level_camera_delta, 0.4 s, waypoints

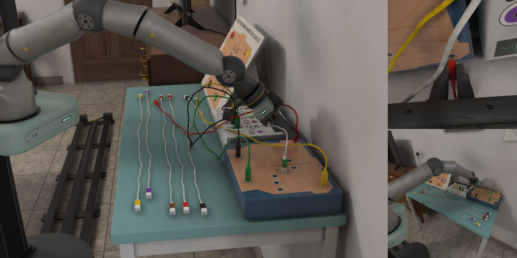R 233 482 1089, 69 72 -6, 9 0 100, 11. Base. Camera 567, -1 39 92, 100 3 0

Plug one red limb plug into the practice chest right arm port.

R499514499500500501489 B500500500
